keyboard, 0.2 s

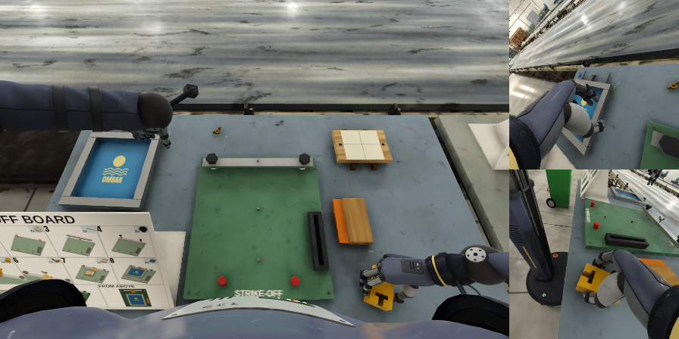R 305 680 44, -15 93 -35, -92 -1 38, 46, tips 15 17 124, 24 78 125, 6 78 125, -10 40 63, -21 39 56. L -258 553 418, 0 100 0, 71 0 -70, 40, tips 16 -19 124, 24 -75 125, 6 -75 125, -10 -40 66, -21 -39 59. Base. Head 2 60. Camera 705, 0 87 50, 100 0 0

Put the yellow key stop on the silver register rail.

R> r8 x15 ring 0 0 -1 little -1 0 -2
